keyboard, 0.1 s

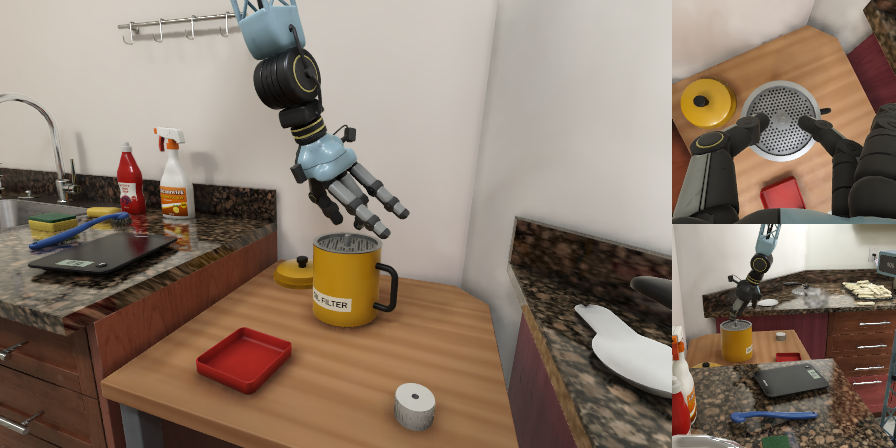R 25 155 662, 38 88 28, 66 -5 -75, 39, tips 0 -32 176, 30 122 160, 0 30 178, -30 125 157. Camera 368, 1 25 97, 100 -3 0

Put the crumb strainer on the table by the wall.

> d1 f8 w1 x9 thumb 0 1 0 middle 0 -2 0
